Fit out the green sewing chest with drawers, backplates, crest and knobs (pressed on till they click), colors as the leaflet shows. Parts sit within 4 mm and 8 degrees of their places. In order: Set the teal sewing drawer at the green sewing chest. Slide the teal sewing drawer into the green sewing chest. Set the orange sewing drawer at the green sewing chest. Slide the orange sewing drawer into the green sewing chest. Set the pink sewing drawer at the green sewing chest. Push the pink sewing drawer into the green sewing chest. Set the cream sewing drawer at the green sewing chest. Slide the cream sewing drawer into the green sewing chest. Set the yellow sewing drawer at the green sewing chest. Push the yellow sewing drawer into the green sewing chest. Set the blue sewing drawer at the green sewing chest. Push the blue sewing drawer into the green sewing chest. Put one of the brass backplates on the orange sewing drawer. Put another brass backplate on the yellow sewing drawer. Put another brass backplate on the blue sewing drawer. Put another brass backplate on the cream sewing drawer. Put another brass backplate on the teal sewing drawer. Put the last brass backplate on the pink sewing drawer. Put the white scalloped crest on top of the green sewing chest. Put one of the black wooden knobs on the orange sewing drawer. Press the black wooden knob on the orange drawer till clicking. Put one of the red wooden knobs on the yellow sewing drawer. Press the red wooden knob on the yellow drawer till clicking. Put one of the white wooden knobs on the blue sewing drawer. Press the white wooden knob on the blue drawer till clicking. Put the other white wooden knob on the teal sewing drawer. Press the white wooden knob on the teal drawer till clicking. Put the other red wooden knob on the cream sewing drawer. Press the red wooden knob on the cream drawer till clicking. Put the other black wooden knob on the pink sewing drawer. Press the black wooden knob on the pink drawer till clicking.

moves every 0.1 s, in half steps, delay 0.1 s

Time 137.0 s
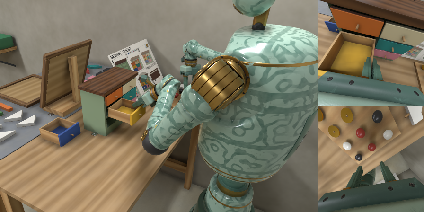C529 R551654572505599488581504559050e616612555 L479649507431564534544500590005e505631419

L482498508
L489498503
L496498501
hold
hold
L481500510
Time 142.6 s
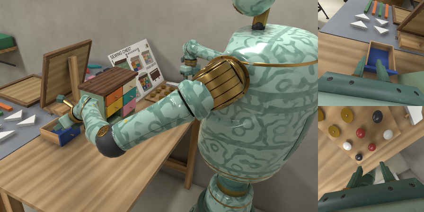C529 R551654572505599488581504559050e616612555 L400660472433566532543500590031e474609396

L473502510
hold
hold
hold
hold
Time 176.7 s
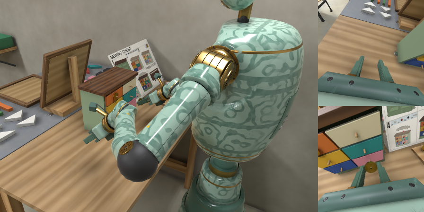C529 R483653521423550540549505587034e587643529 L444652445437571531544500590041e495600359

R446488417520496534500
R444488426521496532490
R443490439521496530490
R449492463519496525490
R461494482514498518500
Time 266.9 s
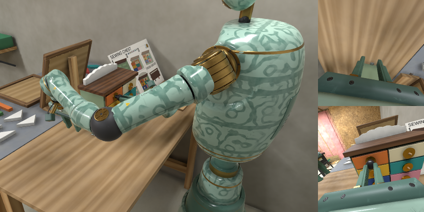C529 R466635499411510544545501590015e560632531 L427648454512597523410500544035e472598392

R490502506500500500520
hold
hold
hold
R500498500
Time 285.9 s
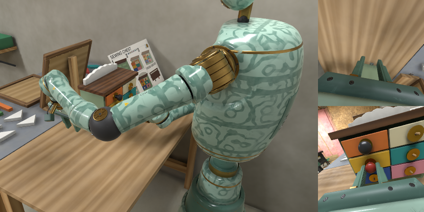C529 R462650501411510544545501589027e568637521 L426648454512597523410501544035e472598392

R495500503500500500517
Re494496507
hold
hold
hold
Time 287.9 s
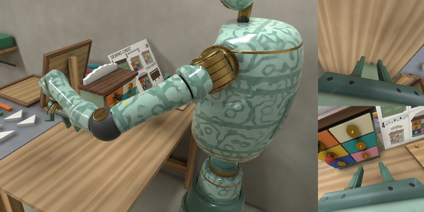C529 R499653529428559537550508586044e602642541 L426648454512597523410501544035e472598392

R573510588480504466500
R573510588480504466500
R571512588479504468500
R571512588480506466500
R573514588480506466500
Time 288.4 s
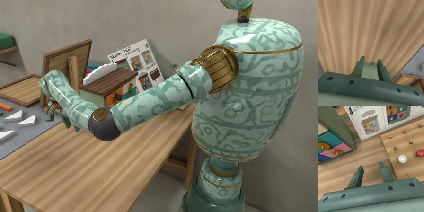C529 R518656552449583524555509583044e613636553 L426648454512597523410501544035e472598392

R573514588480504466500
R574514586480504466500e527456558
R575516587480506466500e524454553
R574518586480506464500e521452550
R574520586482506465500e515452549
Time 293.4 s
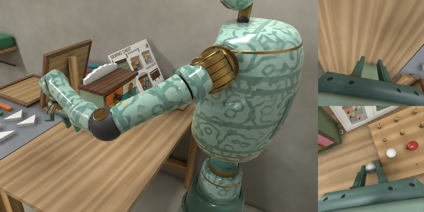C529 R520665549450583526555507583027e615634556 L426648454512597523410501544035e472598392

R427502410522496534500
R429500412523496532500
R429500412521496532500
R427502412521496532500
R426502414523496532500
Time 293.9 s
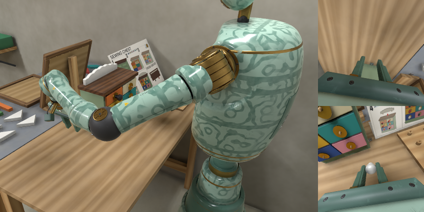C529 R500664526428558539551506586027e602642539 L426648454512597523410501544035e472598392

R426504414523494532500
R424504415523494532500
R423502419523494532500
R417502426523494532500
R416504438522494528500
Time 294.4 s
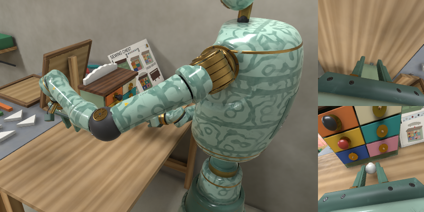C529 R479665504414525545547503588027e583643523 L426648454512597523410500544035e472598392

R426504459517496523500
R443502480513496515500
R470502495
hold
hold
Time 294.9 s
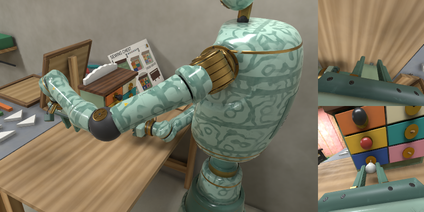C529 R467665498411510544544500590027e571639516 L426648454512597523410501544035e472598392

R501500502500500500500
hold
hold
hold
R493500504e488494505
R485498509500502498500e480492507
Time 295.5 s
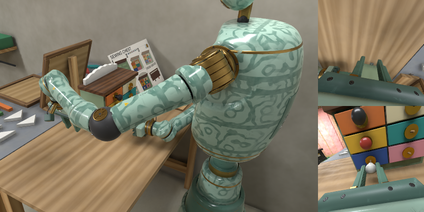C529 R467665498411510544544500590027e570639517 L426648454512597523410501544035e472598392

R485496509e484492506
R490498506
R495498503
R495500503
R493500502
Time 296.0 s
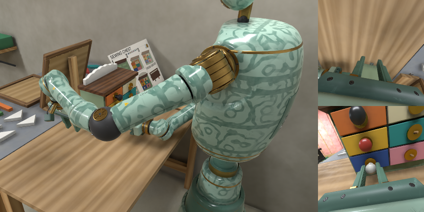C529 R464664500411511544545499589027e568637517 L426648454512597523410500544035e472598392

R493500504
hold
R500500502
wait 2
R497500503
R492500506
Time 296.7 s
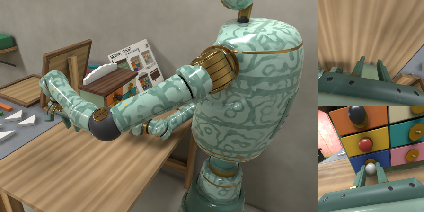C529 R463664500411511544545499589027e567637517 L426648454512597523410501544035e472598392

hold
R497500503498500500510
R498500501498500500508
hold
hold
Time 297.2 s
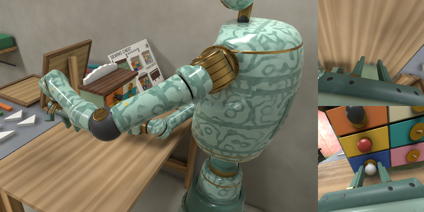C529 R462665501411511544545500589035e566637518 L426648455512597523410501544035e472598392

R504498499
R514500493500500502500
R523502489
R526500488
R523500489
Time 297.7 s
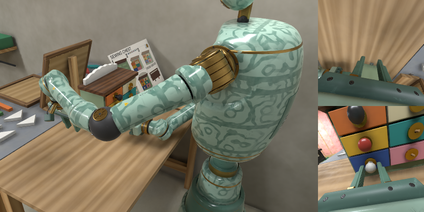C529 R465665499411511544545501589035e569638517 L426648454512597523410501544035e472598392

R514498493
hold
hold
R500500498500500502480
hold
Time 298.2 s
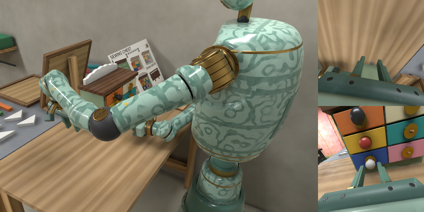C529 R467665498411511544545501589035e570639517 L426648454512597523410501544035e472598392

hold
hold
hold
R495498503
R490498506
R488500507
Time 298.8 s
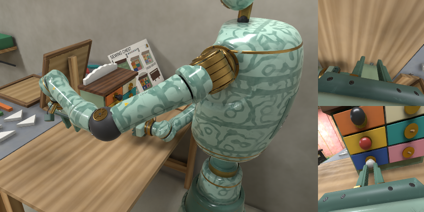C529 R467665498411510544545501590015e570638517 L426648454512597523410500544035e472598392

R485502509
R481502510500500498500
R479502511
hold
hold
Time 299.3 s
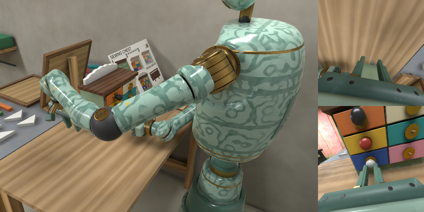C529 R466665498411510544545501590015e569638517 L427648454512597523410500544035e472598392

R485502509
R490502506500500500520
hold
R490502506
hold
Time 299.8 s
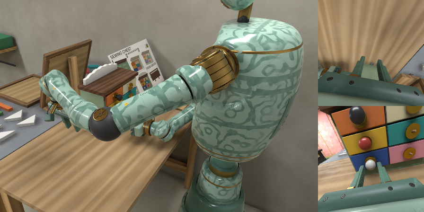C529 R464665499411510544545501589035e568638517 L426649455512597523410501544035e472598392

R502498500
R495498503
R488500507
R486500507
R490500506
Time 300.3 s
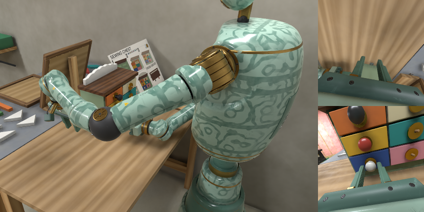C529 R463665500411510544545501589035e567637517 L426649455512597523410501544035e472598392

R495498503
hold
hold
R500500500500500500464
hold
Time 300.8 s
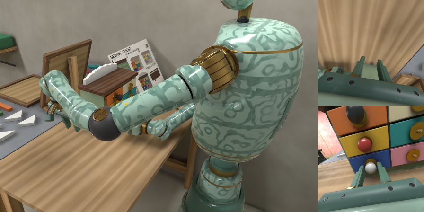C529 R462665501411510544545501589028e566637517 L426648454512597523410501544035e472598392

hold
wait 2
R505498497
R509498496
R511498497
R509500496
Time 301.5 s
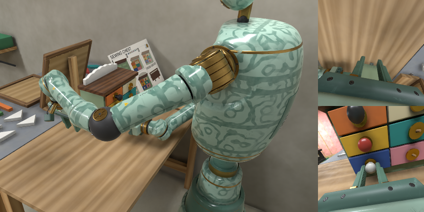C529 R463665500411510544545501589027e567637517 L426648454512597523410501544035e472598392

hold
hold
hold
R495498503
R490498506
R488498507
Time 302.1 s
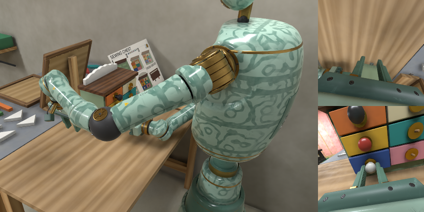C529 R463665500411510544545501589027e567637517 L426648454512597523410501544035e472598392

R490500506
R493498502
R495498503500500500517
hold
hold
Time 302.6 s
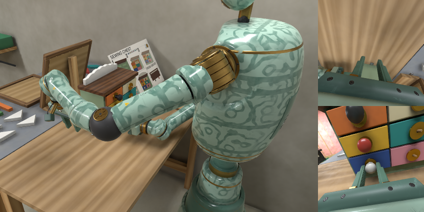C529 R461665501411510545545501589044e566636517 L426648454512597523410501544035e472598392

hold
hold
hold
hold
R521500489
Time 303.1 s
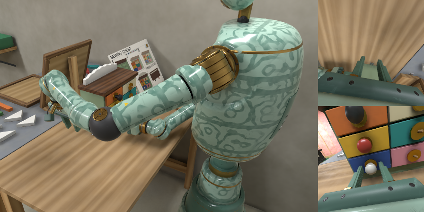C529 R461665501411510544545501589044e566636517 L426648454512597523410501544035e472598392

R544500482499500498500
R556502489490500489500
R557502504482500479500
R555502526480500474500e556518541
R555498544478502472500e556514549
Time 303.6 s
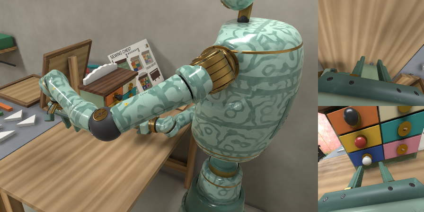C529 R474665501413526542545505589044e579642522 L426648454512597523410501544035e472598392

R555496559479502470500
R557494568477502468500
R557494576479502468500
R558494582479504468500
R558496584479504468500
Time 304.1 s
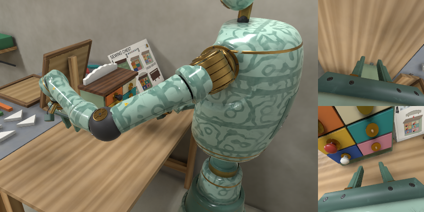C529 R490664519426557535548510587044e593643535 L426648454512597523410501544035e472598392

R558496584479504468500
R557496586481504467500
R553496585481504467500
R552498583481504467500
R554498583482504465500
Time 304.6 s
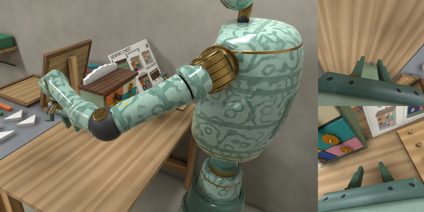C529 R504663541446581524553511584044e601640545 L426648454512597523410501544035e472598392

R550500580482506465500
R549502576480506464500
R546504571482506465500
R543504566481506467500
R542506562482506465500
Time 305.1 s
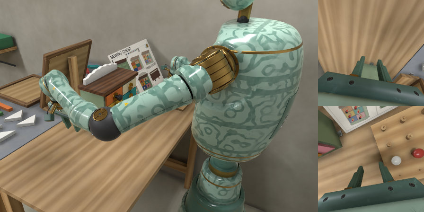C529 R517663560474596510559507580044e599636554 L426648454512597523410501544035e472598392

R540508555482506465500
R534512545484508465500
R532512537485508468500
R524510527488506474500e485466544
R516508518490504481500e490468539
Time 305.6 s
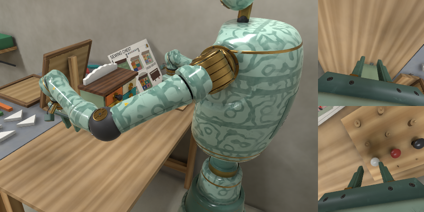C529 R526667571503600496565501576044e594629565 L426648455512597523410501544035e472598392

R510504511494502490500
hold
hold
R500498498
hold
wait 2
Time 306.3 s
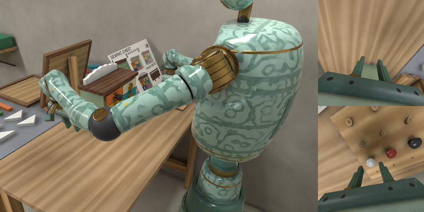C529 R527667572507599493565500576044e594626568 L426648455512597523410501544035e472598392

R500516498500502500500
R500532498
R502536499
R502530500
R500518498
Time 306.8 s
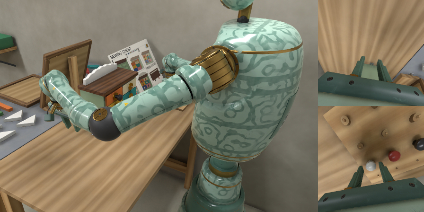C529 R527674572508599493566500575044e594629564 L426648455512597523410501544035e472598392

R500506498
hold
hold
R500498500500500500460
R500500500500500500460
R502500500500500500472
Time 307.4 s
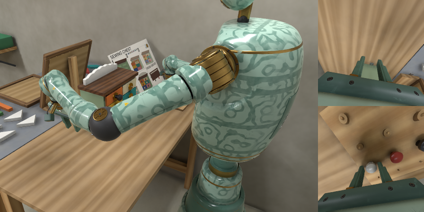C529 R527675571508599493566500575028e594630564 L426648455512597523410501544035e472598392

hold
hold
hold
R500486500
R500474500501500502500e501496506
R496470499506498510500
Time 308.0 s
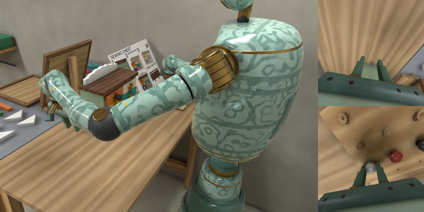C529 R527673572507600494566500575027e594629565 L426648455512597523410501544035e472598392

R493476496510498517500
R486478490514496526500
R482480483515494531500
R477480478517494533500
R470480470519494533500
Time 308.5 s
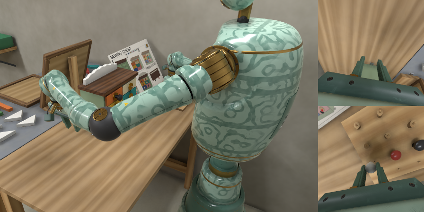C529 R524667569487599504563505578027e601632561 L426648454512597523410501544035e472598392

R466480463520494534500e524522463
R463480456520494534500e520522462
R461482451520494534500
R459482449520494534500
R456480444520494534500
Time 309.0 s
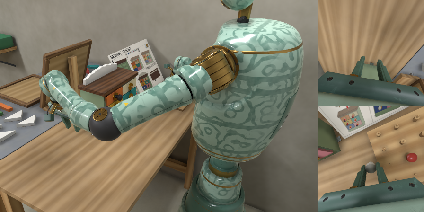C529 R514662559458588521557508582027e606637552 L426648454512597523410501544035e472598392

R455480441520496534500
R451480440520496534500
R451482440520496534500
R451482440521496532500
R450482442521494532500
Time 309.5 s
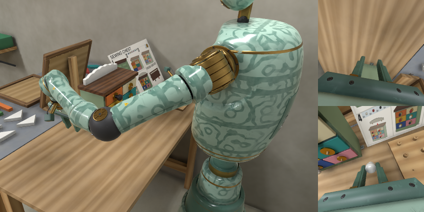C529 R501657543433566534551508586027e604641544 L426648454512597523410501544035e472598392

R452484445521494532500
R453486449523496532500
R455484456523496532500
R458484463523496532500
R461486474523498532500
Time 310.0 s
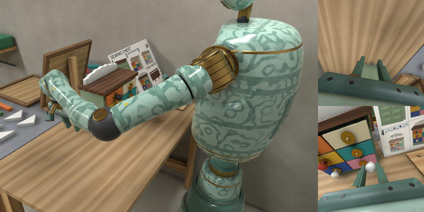C529 R488652530417537541546504589027e598642539 L426648454512597523410501544035e472598392

R465488483521498532500
R473492491517498525500
R484494496512498517500
R492496498508498510500
R498498500
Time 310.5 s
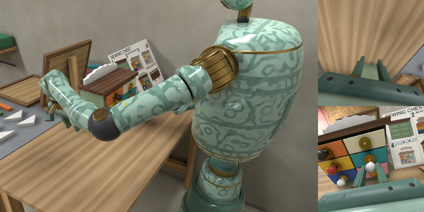C529 R481650526411511544544500590027e593642538 L426648454512597523410501544035e472598392

hold
hold
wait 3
R495498503
R488498505
R488498505500498502500
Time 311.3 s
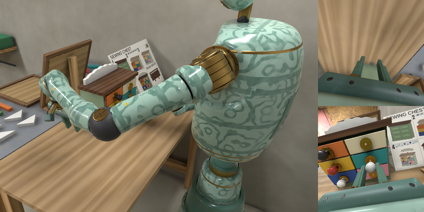C529 R480650527410510543544500590027e592642538 L426648454512597523410501544035e472598392

R491498504
R495500503
R495500503
R493500502
R493500504
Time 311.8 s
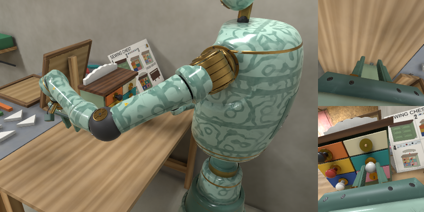C529 R478649528410509542543500590027e591642539 L426648454512597523410500544035e472598392

R495500505
hold
hold
hold
R495498503
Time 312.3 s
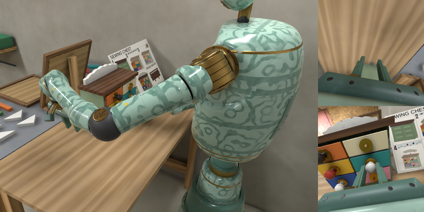C529 R477650528410509542543500590027e590641539 L426648454512597523410501544035e472598392

R493498504
R493500504
R498500501500502500510
R500500502502502500508
hold
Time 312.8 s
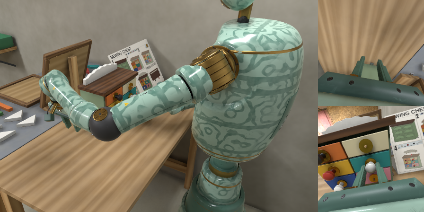C529 R476649529410509543543500590037e589641539 L426648454512597523410500544035e472598392

hold
R502498499
R512498495498500500500
R521498491497500497500
R525498490
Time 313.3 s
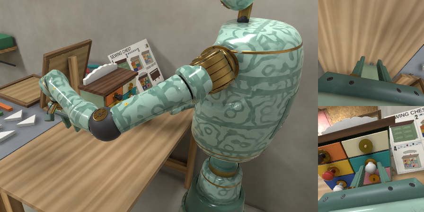C529 R477649528410510543544500590035e591642539 L426648454512597523410501544035e472598392

R523498489
R515498491
hold
hold
R500500500500500500480
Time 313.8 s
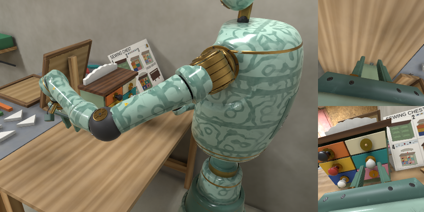C529 R481649526410511543544500590035e594642538 L426648454512597523410501544035e472598392

hold
hold
hold
hold
R495498503
R491500504
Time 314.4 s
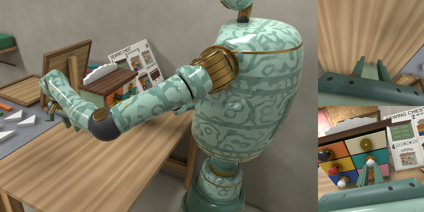C529 R481649526410511543544500590015e593642538 L426648454512597523410501544035e472598392

R488500505
R485500509
R483500510
R481502512
R481502510
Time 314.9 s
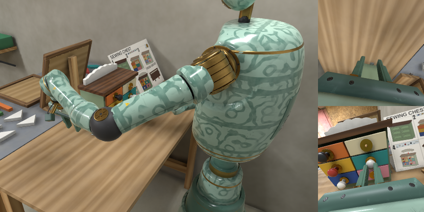C529 R480649527410510543543500590015e592642538 L427648454512597523410500544035e472598392

hold
R488502507
R490502506500500500520
R493502504
R493500504
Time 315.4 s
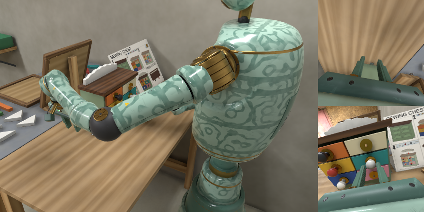C529 R479649527410510543544500590035e592642538 L426649454512597523410501544035e472599392

hold
R502498500
R495500503
R486500507
R486500507
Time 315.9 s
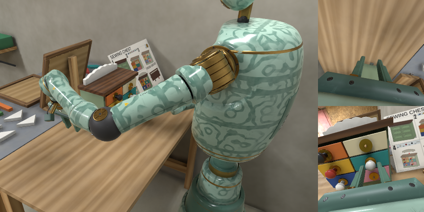C529 R477649528410510543544500590035e591642538 L426648454512597523410501544035e472598392

R491498504
R495498503
hold
hold
R502500500500500500464
